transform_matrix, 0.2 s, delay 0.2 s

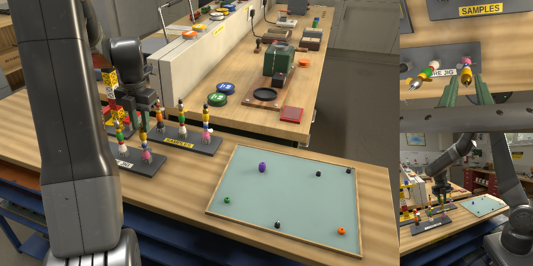R 433 317 156, 0 0 -100, 24 -97 0, 28. Base. Camera -19 -256 624, 64 50 -58, 60 -80 -3
matrix: 0.971 0.239 -0.003 0.433 0.239 -0.971 -0.002 0.317 -0.003 0.001 -1.000 0.156; gripper: 0.028
base: 0.000 0.000 0.000

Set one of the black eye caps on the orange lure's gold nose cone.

matrix: 0.971 0.239 -0.003 0.433 0.239 -0.971 -0.002 0.304 -0.003 0.001 -1.000 0.213; gripper: 0.025
